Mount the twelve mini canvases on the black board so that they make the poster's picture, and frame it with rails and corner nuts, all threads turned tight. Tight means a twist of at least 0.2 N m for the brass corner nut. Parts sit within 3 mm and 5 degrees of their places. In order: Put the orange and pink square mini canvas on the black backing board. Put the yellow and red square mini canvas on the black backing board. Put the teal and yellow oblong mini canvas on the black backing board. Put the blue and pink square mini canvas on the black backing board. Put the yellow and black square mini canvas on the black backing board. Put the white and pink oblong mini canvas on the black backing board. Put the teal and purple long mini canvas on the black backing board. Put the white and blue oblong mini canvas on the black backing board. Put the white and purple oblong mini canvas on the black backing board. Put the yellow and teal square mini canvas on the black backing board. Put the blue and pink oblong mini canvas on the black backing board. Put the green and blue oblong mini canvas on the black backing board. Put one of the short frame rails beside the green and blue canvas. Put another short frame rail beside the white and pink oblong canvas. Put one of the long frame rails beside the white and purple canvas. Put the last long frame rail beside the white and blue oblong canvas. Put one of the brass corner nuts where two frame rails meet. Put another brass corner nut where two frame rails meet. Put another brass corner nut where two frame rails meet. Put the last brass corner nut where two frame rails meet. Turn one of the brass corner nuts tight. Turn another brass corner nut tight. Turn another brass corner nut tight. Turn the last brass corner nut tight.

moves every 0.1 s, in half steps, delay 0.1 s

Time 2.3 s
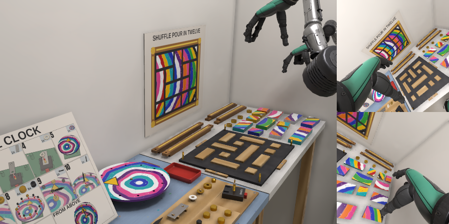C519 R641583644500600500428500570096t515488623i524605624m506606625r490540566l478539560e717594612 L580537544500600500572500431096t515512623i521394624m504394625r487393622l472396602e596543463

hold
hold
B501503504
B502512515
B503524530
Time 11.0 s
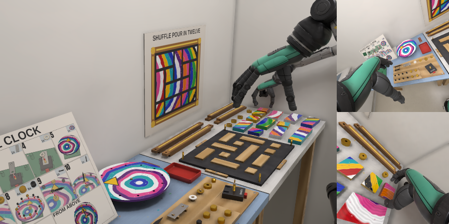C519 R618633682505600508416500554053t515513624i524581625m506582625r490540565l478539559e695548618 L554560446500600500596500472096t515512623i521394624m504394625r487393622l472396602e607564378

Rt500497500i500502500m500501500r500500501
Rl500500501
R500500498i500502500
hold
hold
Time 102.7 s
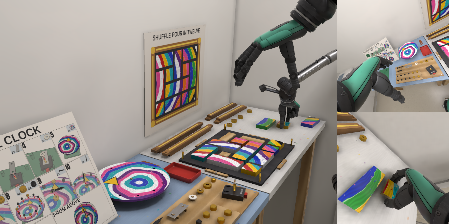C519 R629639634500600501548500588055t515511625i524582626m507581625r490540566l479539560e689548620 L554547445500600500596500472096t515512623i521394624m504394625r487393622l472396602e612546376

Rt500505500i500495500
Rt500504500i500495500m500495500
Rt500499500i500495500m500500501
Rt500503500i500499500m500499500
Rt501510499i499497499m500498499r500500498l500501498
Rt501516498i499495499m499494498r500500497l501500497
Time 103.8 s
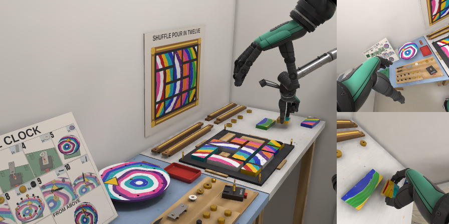C519 R626629631500600501544499590045t515516624i524577625m507577625r490540561l479540555e691546620 L554547445500600500596500472096t515512623i521394624m504394625r487393622l472396602e612546376

R413482409498454500500
R405496402500448500500i499492499m499493499r500501497l500501498
R406502400500448500500e409518503
R408502398500448500500 Le498502502
R408500400500448500500t501515498r499501498l500501498
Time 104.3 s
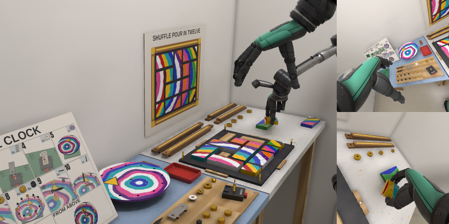C519 R603626607500600501503499600045t515516624i524576625m506576625r490541558l479541553e670551621 L554547445500600500596500472096t515512623i521394624m504394625r487393622l472396602e612545376

R408502398498448500500
R406500400498448500500
R406500400500448500500r500502499e408510473
R408500400500448502500e410506467
R408500400498448502500e415502461
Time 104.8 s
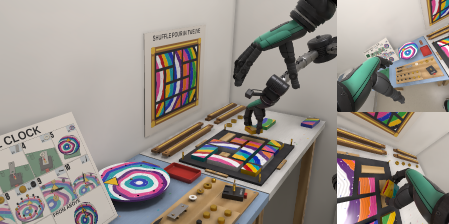C519 R579626582501600502458499591045t515516624i524576625m506576625r490542556l478542551e646555614 L554547445500600500596500472096t515512623i521394624m504394625r487393622l472396602e611546376

R408500400498448502500
R405500402500448502500
R407502402500448502500
R424514420500458502500e443508453
R454534450498474502500e464512467
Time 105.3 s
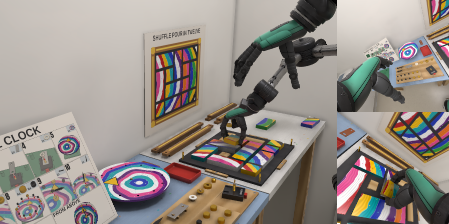C519 R555626556500600502422499563045t515516624i524576625m506576625r490543556l478542551e627557602 L554547445500600500596500472096t515512623i521394624m504394625r487393622l472396602e611546376

R479538480498488502500
R494524496
R500506502
R502502502
hold
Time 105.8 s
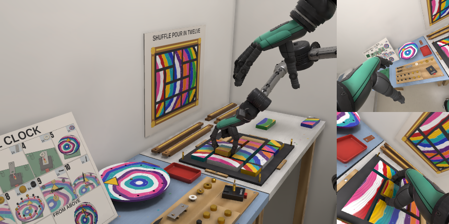C519 R551632552500600502417499556045t515516624i524576625m506576625r490543556l478542551e625559600 L554547446500600500596500472096t515512623i521394624m504394625r487393622l472396602e611546376

hold
hold
hold
R500506500502500496500
R500512498504502494500
R500512498
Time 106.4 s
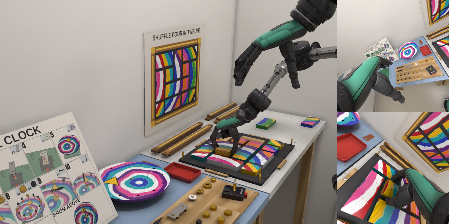C519 R551634552501600503418500557045t515516624i524576625m506576625r490543556l478542551e624559599 L554547445500600500596500472096t515512623i521394624m504394625r487393622l472396602e611546376

R500506500502500498500
hold
hold
hold
Re490478495
R502506500e481454490
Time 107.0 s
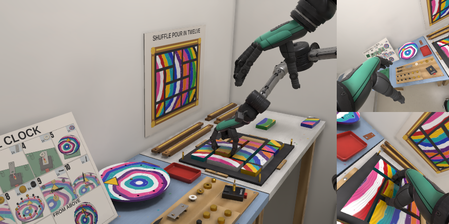C519 R551634552502600504418499557045t515516624i524576625m506576625r490543556l478542551e623558598 L554547445500600500596500472096t515512623i521394624m504394625r487393622l472396602e611546376

Re475442486
Re475442482
Re476440478
Re476442474
hold
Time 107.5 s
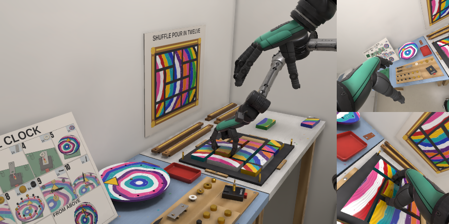C519 R551634552501600504418499557045t515516624i524576625m506576625r490543556l478542551e617543593 L554547445500600500596500472096t515512623i521394624m504394625r487393622l472396602e612546376

Re493484489
hold
hold
hold
R502504502t500511498i499494499m500495499
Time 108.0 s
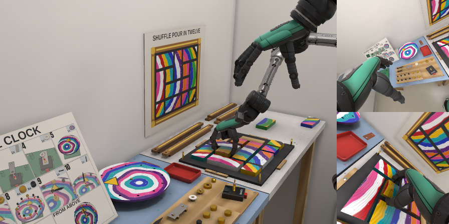C519 R551634552501600504418499557045t515516624i524576625m506576625r490543556l478542551e616541592 L554547445500600500596500472096t515512623i521394624m504394625r487393622l472396602e612545376

Rt500504500i500498500m500498500
R500500502t500499500i500501500m500501500
R500496502t500499500i500502500m500502500
R500492502t500498500i500503500m500503500
R504486502t500498500i500503500m500503500
R515470511t500497500i500504500m500503500
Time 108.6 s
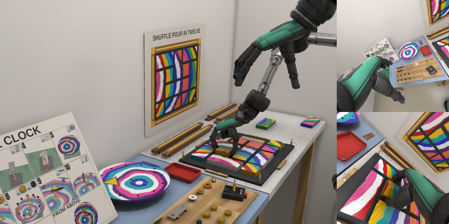C519 R551632552502600504418499557050t515514624i524579625m506579625r490543556l478542551e617540593 L554547445500600500596500472096t515512623i521394624m504394625r487393622l472396602e612545376

R532460527500502500500t500498500r500499501l500499501
R562470551t500499500i500501500r500499502e561490565
R589488573498502500500r500498506l501498505e592510585
R604500584r500499504l501499504e617526593 Le496504504
R608498587498502500500r500497504l501498504e634534583
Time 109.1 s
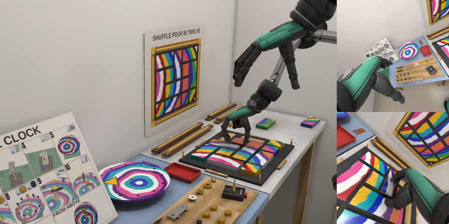C519 R568627566501600503418499558054t515512624i524581625m506581625r490541560l479540555e635539609 L554547445500600500596500472096t515512623i521394624m504394625r487393622l472396602e612546376

R608500587r500499505l501498503e653536572
R606498587500502500500t500501500e664534553
R606500587500502500500l500500502e674524534
R606500585e680520510
R606498587500502500500r500500501
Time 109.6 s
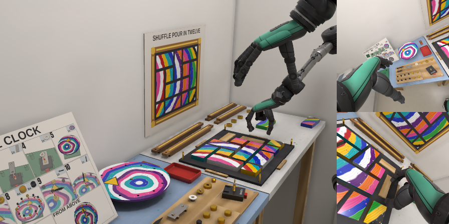C519 R595627588501600502419500559053t515513624i524581625m506581625r490540565l479538558e678547621 L554547445500600500596500472096t515512623i521394624m504394625r487393622l472396602e611546376

R605498589l500501501
R606498587500504500500
R604498586e658490428
R606498587e637486414
R606498587500502502500
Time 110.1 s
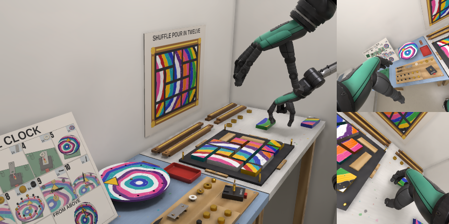C519 R622627610501600502420500560053t515513624i524581625m506581625r490540566l479539559e719545607 L554547445500600500596500472096t515512623i521394624m504394625r487393622l472396602e611546376

R605500589
R605498589500504502500
R603498588e536436449
R604500586e515430467
R602506584498502500500e491426489
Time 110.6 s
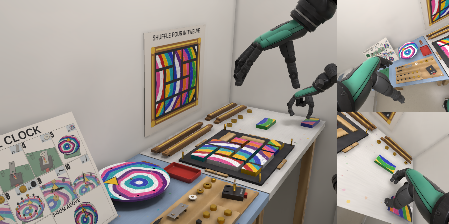C519 R649627632500600501421499561053t515513624i524581625m506581625r490540566l479539559e733531591 L554547445500600500596500472096t515512623i521394624m504394625r487393622l472396602e611546376

R594516578e473432510
R564534555500502500500e478478518
R530548526e495524518
R508538507e508536507
Re506520500
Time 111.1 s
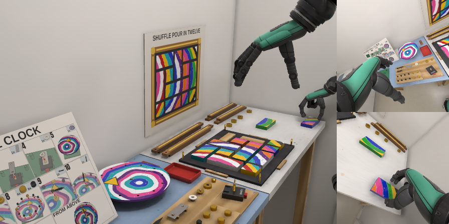C519 R663635644500600500422500562053t515513624i524581625m506581625r490540566l479539559e730526594 L554547446500600500596500472096t515512623i521394624m504394625r487393622l472396602e612546376

hold
R500500498
hold
hold
hold
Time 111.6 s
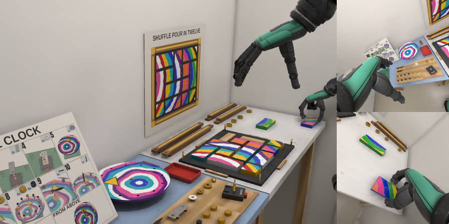C519 R663635643500600500422500562053t515513624i524581625m506581625r490540566l479539559e730527594 L554547445500600500596500472096t515512623i521394624m504394625r487393622l472396602e612546376

R500514500t500498500i500502500m500502500
R500528500
R498526500
R500512502
hold
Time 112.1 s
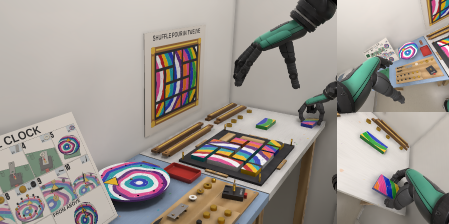C519 R663640644500600500422500562056t515511624i524583625m506583625r490540566l479539559e731532594 L554547446500600500596500472096t515512623i521394624m504394625r487393622l472396602e612546376

hold
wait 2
Rt500503500i500497500m500498500
Rt500506500i500495500m500495500
hold
Rt500505500i500495500m500495500
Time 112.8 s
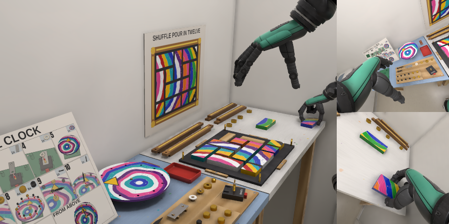C519 R663640644500600500422500562049t515515624i524579625m506579625r490540566l479539559e731532594 L554547445500600500596500472096t515512623i521394624m504394625r487393622l472396602e612546376

Rt500499500i500495500m500495500
Rt500502500i500499500m500499500
Rt500509499i500498499m500498499r500500498l500500499
Rt501516498i499496499m500497499r500500497l501500497
R500494500t501516498i499494499m500495499
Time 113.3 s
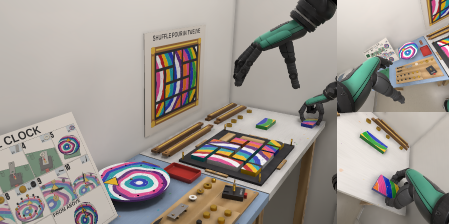C519 R663640644500600500422500562046t515517624i524578625m506578625r490540564l479539558e731532594 L554547445500600500596500472096t515512623i521394624m504394625r487393622l472396602e612546376

R498468498i499492500m500492499r500500497
R488438495i499491499r500500497l501500498
R458430479l500500498
R423442462500498500500r500500497l500500498
R396468448i500493499r500500497l500500498
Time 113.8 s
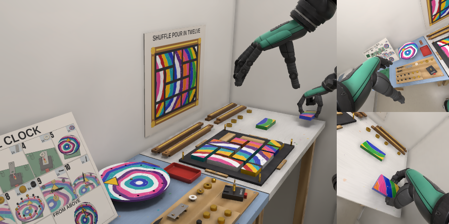C519 R655627640500600501422500562045t515517625i523577625m506577625r490540561l479539555e731526592 L554547445500600500596500472096t515512623i521394624m504394625r487393622l472396602e612546376

R382490441500496500500
R372500438t501515497r500501498l500501498
R372500438500496500500
R372500438
R375500436r499501499l500501499
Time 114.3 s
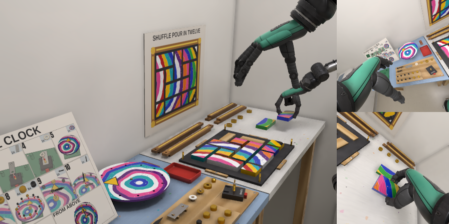C519 R624626624500600501420500560045t515517624i524577625m506577625r491541558l479540552e721541606 L554547446500600500596500472096t515512623i521394624m504394625r487393622l472396602e612546376

R375500436500496502500
R374502438
R374502438500496500500r500501499l500501499
R375500436
R375500436500498500500
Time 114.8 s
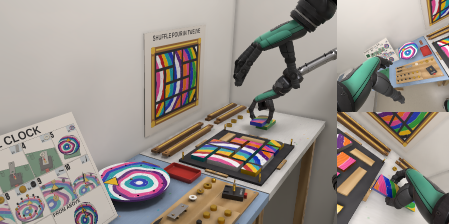C519 R591626609500600501419499558045t515517624i524577625m506577625r490542556l478542551e687547620 L554547446500600500596500472096t515512623i521394624m504394625r487393622l472396602e612546376

R375500436
R376502438502496502500e358506491
R384506441e367506478
R417524457e404510476
R456542476
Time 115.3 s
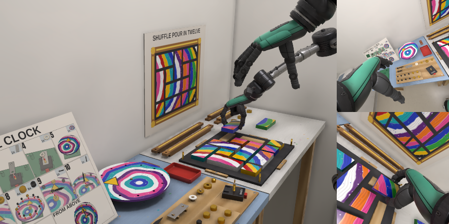C519 R562628594500600502418499557045t515517624i524577625m506577625r490542556l478542551e653549618 L554547445500600500596500472096t515512623i521394624m504394625r487393622l472396602e612545376

R487536493
R498516500
hold
hold
hold
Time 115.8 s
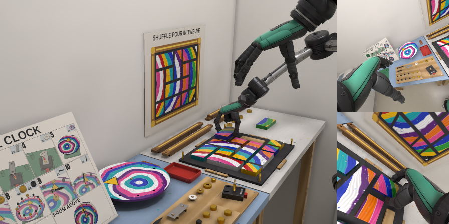C519 R560632593499600502418498557045t515517624i524577625m506577625r490542556l478542551e650551616 L554547445500600500596500472096t515512623i521394624m504394625r487393622l472396602e612546376

R502506500500500496500
R502512500500500494500
R502512502
hold
hold
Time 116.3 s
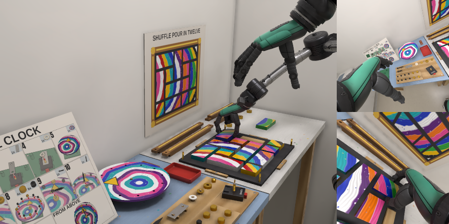C519 R560635593502600502418500557045t515517624i524577625m506577625r490542556l478542551e649552616 L554547445500600500596500472096t515512623i521394624m504394625r487393622l472396602e612546376

hold
Rt501507499i499496500m500496499
R498498500t501500500i500499500m500499500
R498494500t500499500i500501500m500501500
R498490500t500499500i500502500m500502500
R500488500t499499500i500503500m500503500
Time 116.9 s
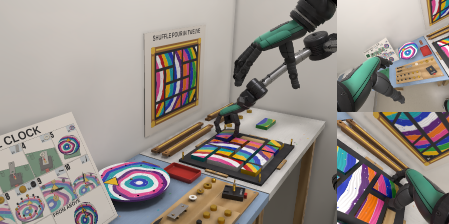C519 R560634593502600502418500557049t515515624i524578626m507578626r490542556l478542551e649551616 L554547445500600500596500472096t515512623i521394624m504394625r487393622l472396602e612546376

R502482502t500498500i500503500m500503500
R509468509
R523456520r500499504l500498504
R551466544t500499500l500499503
R577484568r500499507l501498506
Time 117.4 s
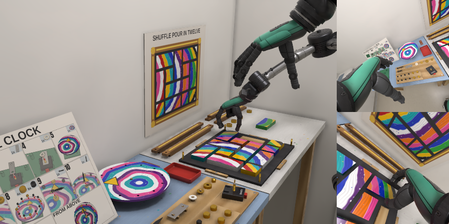C519 R565626598501600502418500557053t515513624i524581626m507581626r490541559l478540553e657549619 L554547445500600500596500472096t515512623i521394624m504394625r487393622l472396602e612546376

R594496582
R596498584500502502500r500500504l500500503
R596500584r500500502l500500502
R594500582r500500502l500500502
R594498582498500500500l501499502
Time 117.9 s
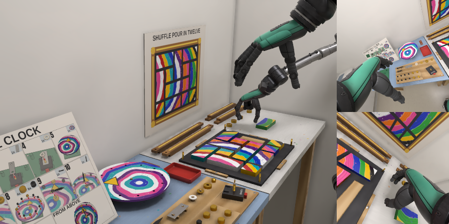C519 R589626619501600502418499557054t515512624i524581626m507581626r490541565l478540558e687547620 L554547445500600500596500472096t515512623i521394624m504394625r487393622l472396602e612546376

R594500582e605492470
R592508579500502502500e591496471
R581520573e568498475
R554536548e531498486
R526546522
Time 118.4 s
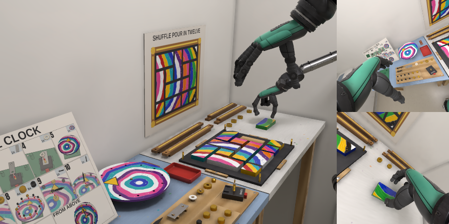C519 R610630637500600501418499558054t515512624i524581626m507581626r490541566l479539559e707545614 L554547445500600500596500472096t515512623i521394624m504394625r487393622l472396602e612546376

R508536505
hold
R498500500500500500500
hold
R500500500
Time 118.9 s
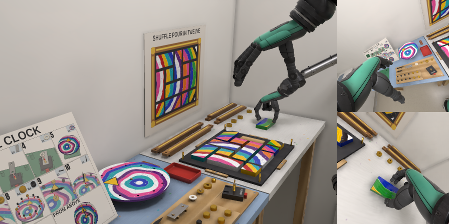C519 R611634637500600501418499558054t515512624i524581626m507581626r490541566l479539559e705545615 L554547445500600500596500472096t515512623i521394624m504394625r487393622l472396602e612546376

hold
hold
hold
R500514498t500498500i500501500m500502500
R500528498
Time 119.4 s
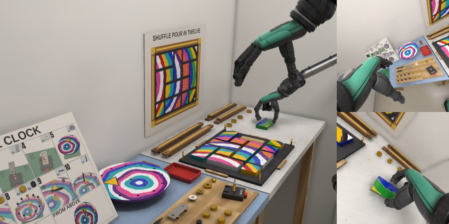C519 R610635637500600501418499558054t515512624i524581626m507582626r490541566l479539559e705546615 L554547445500600500596500472096t515512623i521394624m504394625r487393622l472396602e612546376

R502526498t500499500m500501500
R500512500i500501500
hold
hold
hold
Rt500505500i500495500m500495500
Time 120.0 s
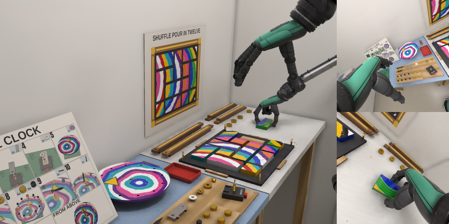C519 R610639637500600501418499558056t515511624i524582626m507583626r490541566l479539559e703546616 L554547445500600500596500472096t515512623i521394624m504394625r487393622l472396602e612546376

hold
Rt500505500i500495500m500495500
Rt500504500i500495500m500494500
Rt500499500i500498500m500499500
Rt500505500i499498500m500498499
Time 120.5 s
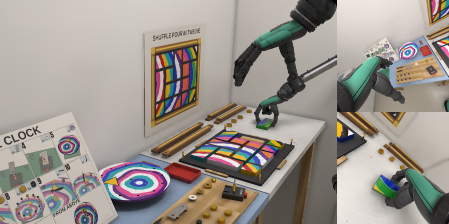C519 R610639637500600501418499558047t515514624i524577626m507577626r490541566l479539559e703546616 L554547445500600500596500472096t515512623i521394624m504394625r487393622l472396602e612546376

Rt500511498i499496499m500496498r500500497l500500498
Rt501516498i499494499m500494498l501500497
R500484500r500500497
R498456498500498500500t501515498i500492499m499492499r500500497l501501497
R491438483500484500500r500500497
R477438458500462500500l500500498
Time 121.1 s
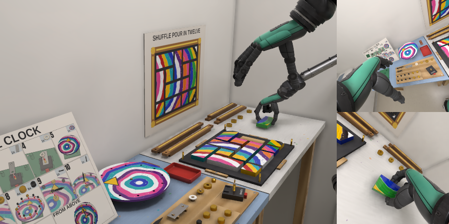C519 R610633637500600501418499557045t515516624i524577625m506577625r490540562l479539556e706545615 L554547446500600500596500472096t515512623i521394624m504394625r487393622l472396602e612546376

R467454435500442500500i499492499m500492498r500500497l500500498
R458476424500432500500
R456494420498428500500r500501497l500501498
R456502418498426500500
R456502416498424502500
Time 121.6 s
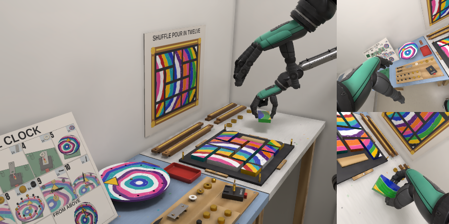C519 R601626619500600501400500506045t515516624i524576625m506576625r490541558l479540553e701544617 L554547445500600500596500472096t515512623i521394624m504394625r487393622l472396602e612546376

R456500416500424502500r499501499l500501499
R456500416500426500500
R456500416500426500500
R456502418500426500500r500501499l500501499e413512515
R458504418500426500500
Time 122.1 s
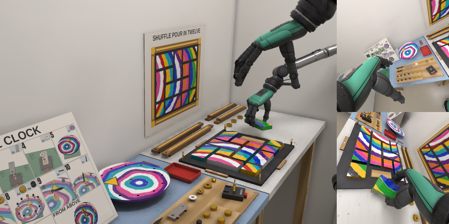C519 R590626598499600501418500443045t515516624i524576625m506576625r490542557l478541552e684547621 L554547445500600500596500472096t515512623i521394624m504394625r487393622l472396602e612546376

R465514435500440500500
R481536458500462500500
R491538481500482500500
R498524494
hold
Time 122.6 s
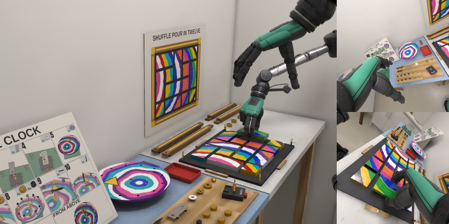C519 R584632586500600501445501416045t515516624i524576625m506576625r490543556l478542551e670550621 L554547445500600500596500472096t515512623i521394624m504394625r487393622l472396602e612545376

hold
R502500500
hold
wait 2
R500506498
R500512498502500500500
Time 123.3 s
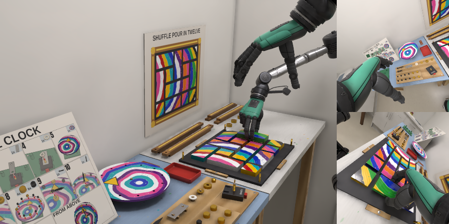C519 R584633586500600501445501417045t515516624i524576625m506576625r490543556l478542551e670550621 L554547445500600500596500472096t515512623i521394624m504394625r487393622l472396602e612545376

R500512498
hold
hold
Rt500508499i500496499m500497499
R502500502t500501500i500501500m500500501
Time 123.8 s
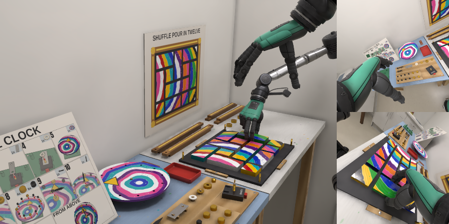C519 R584634586499600502445501417045t515516624i524576625m506576625r490543556l478542551e669551621 L554547445500600500596500472096t515512623i521394624m504394625r487393622l472396602e612545376

R502496502t500499500m500501500
R500494500t500499500i500502500m500502500
R498488500t500498500i500502500m500502499
R500482500t500498500i500503500m500503500
R500466500t500497500
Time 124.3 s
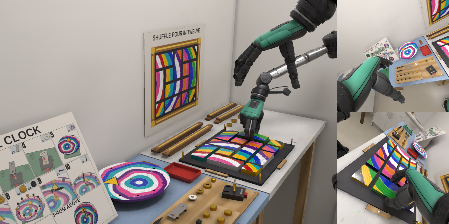C519 R584632586499600502445501417051t515513624i524579625m507579625r490543556l478542551e670550621 L554547445500600500596500472096t515512623i521394624m504394625r487393622l472396602e612545376

R500456498t500499500i500502500r500498503l500500502
R498466498m500501500r500498506l501498505
Rt500501500r500498506l501497505
Rr500500503l501498505
Rr500500502l500500503
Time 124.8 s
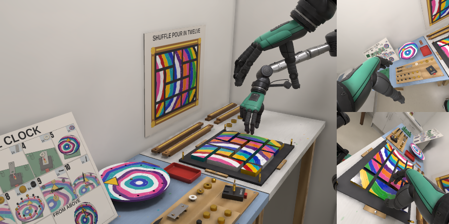C519 R584626586499600502445501417054t515512624i524581625m507581625r490540562l479539556e672549621 L554547445500600500596500472096t515512623i521394624m504394625r487393622l472396602e612545376

Rr500500502l500500502
Rl500500502
R499498518500510500500t500506500i500494500m500495500r500500503
R496494552500528500500t500510500i500490500
R493494590500548500500t500505500i500495500m500495500
R491496620500566500500t500504500i500495500m500495500
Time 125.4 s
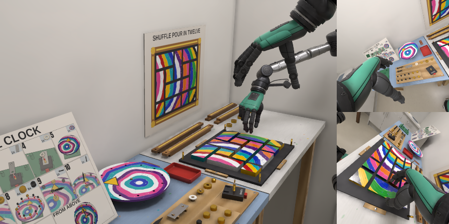C519 R583626592500600502435501424042t515519625i524574625m507577625r490540566l478540559e676548621 L554547445500600500596500472096t515512623i521394624m504394625r487393622l472396602e612545376

R489498638500576500500t500503500m500495500
R489498646500580500500m500499500
R489500646500580500500t500501500m500498500
R489500644502578502500t500503499i500498499m500498499
R487500643502578502500t500501500i500499500m500498500
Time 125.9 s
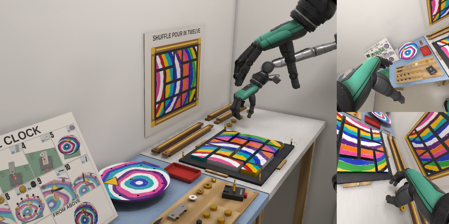C519 R581625627501600500402501482035t515522625i524571625m507572625r490540566l478540559e681548621 L554547445500600500596500472096t515512623i521394624m504394625r487393622l472396602e612545376

R487498643502580500500e474496502
R487500643502580500500i500501500e458496501 Le494506502
R487502641502578502500
R489520615502564500500
R492542572502540500500
